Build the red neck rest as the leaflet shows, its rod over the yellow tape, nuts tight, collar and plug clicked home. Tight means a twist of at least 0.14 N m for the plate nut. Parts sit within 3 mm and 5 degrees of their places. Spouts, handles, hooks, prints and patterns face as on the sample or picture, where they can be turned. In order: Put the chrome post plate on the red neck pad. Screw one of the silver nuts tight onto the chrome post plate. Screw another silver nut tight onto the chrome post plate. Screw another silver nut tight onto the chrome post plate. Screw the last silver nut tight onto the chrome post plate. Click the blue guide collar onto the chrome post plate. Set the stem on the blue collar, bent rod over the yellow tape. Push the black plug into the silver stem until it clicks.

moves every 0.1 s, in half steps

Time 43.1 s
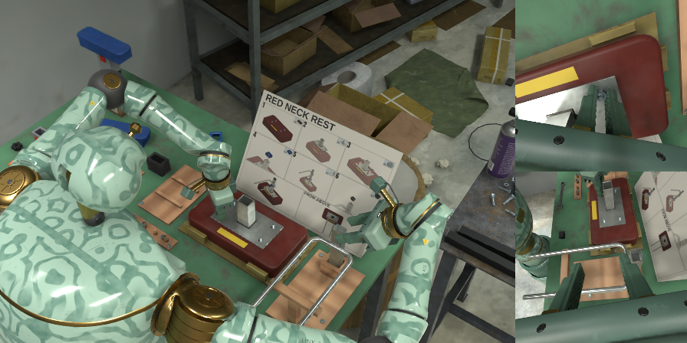C546 R540760457438567541554499584046e545747373 L468811510500600500465500593012e409717528

L500496498500500498510
L500496498500500498509
hold
L498500500
L498500500500474502500
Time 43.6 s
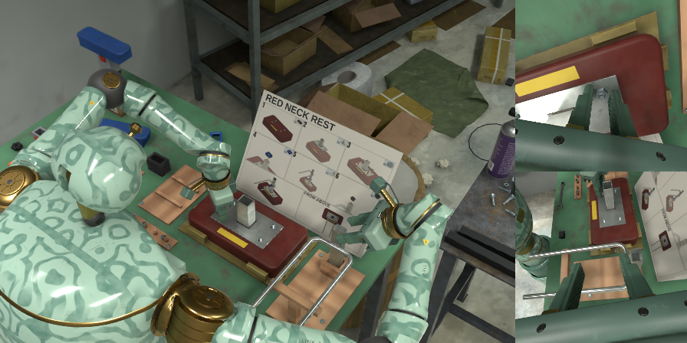C546 R540760457438567541554499584046e545747373 L468811510500600500463500593021e409717528

L498500500500430502500
L498500500500398500500
L498500500500388500500e498502502
L498500500498386500500
L500500500498384500500
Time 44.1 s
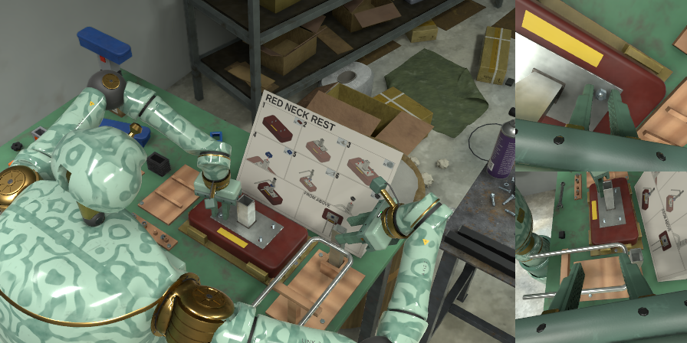C546 R540760457438567541554499584046e545747373 L468811510500600500404500527021e408718529

L498500500500384500500
L500498500500384500500
L500498498500384500500
L498500500500384500500
L498500500498384498500
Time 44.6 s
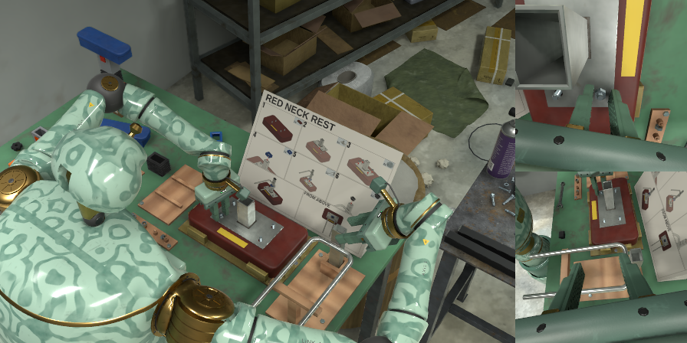C546 R540760457438567541554499584046e545747373 L468811510499600500429500430021e407721530

L498498500498384498500
L500498500500384500500
L500500500500384500500
L500500500500386500500
L498498500498386500500
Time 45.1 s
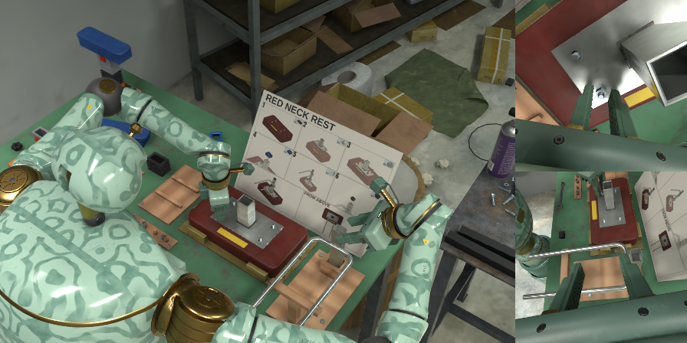C546 R540760457438567541554499584046e545747373 L468811510500600500524500403021e405725531

L500498500498384500500
L498500500500384500500
L500500498500384500500e496512501
L500498498500384500500
L500498500498384500500
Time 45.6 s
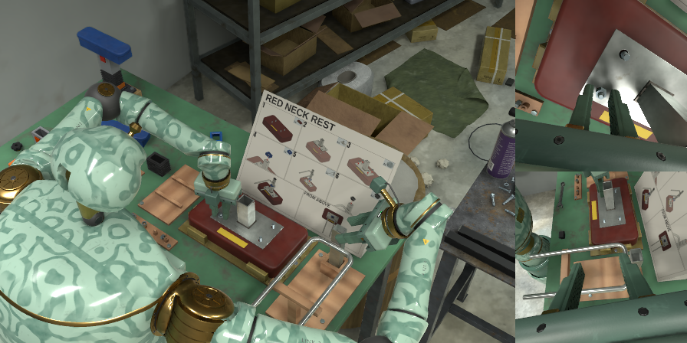C546 R540760457438567541554499584046e545747373 L468811510500600500593500463021e404729532

L498502500498386500500
L498500500500386500500
L498498500500384500500
L498498500500396500500
L500500500498416500500
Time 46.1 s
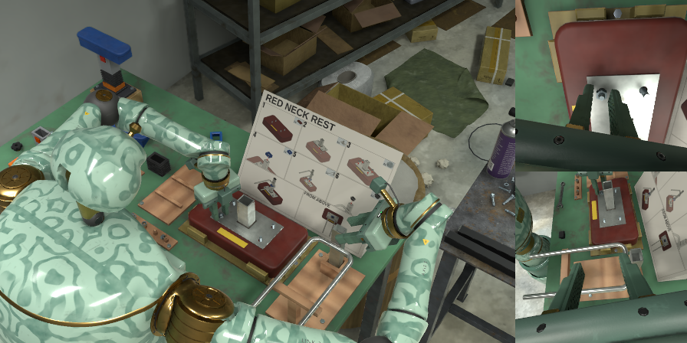C546 R540760457438567541554499584046e545747373 L467811510500600500576500565021e402735532

L500500500498444500500
L500500500500474500500
hold
hold
L498498500500500500479
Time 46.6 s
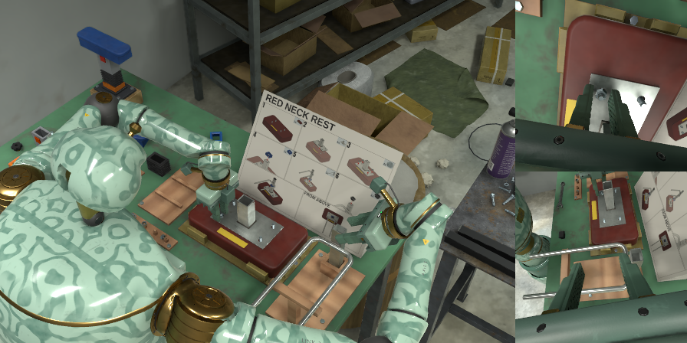C546 R540760457438567541554499584046e545747373 L468811510500600500563500577021e401737532

hold
hold
hold
L498498500500526500500
L500498500500570500500
L500498498502602500500
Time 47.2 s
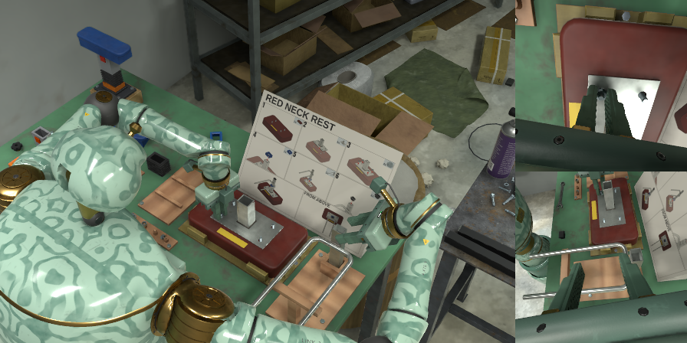C546 R540760457438567541554499584046e545747373 L468811510500600500579500562012e401736532

L498498498502614500500
L498498498502616500500e509470497
L498498498502616500500
L498498498502616500500
L498498498500616500500
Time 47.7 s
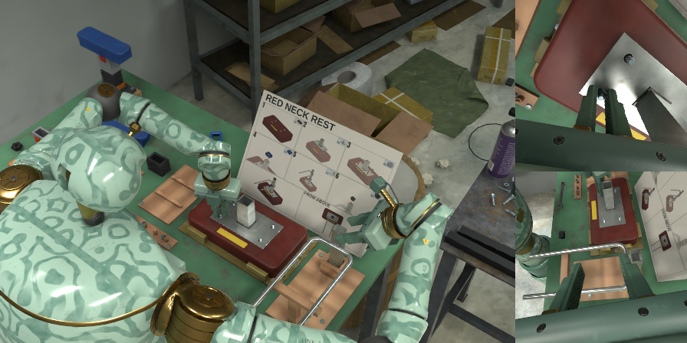C546 R540760457438567541554499584046e545747373 L468811510500600500593500464012e404729532

L498498498500616500500
L498498500502614500500
L498498500502614500500
L498498500502616500500
L498498500502616500500
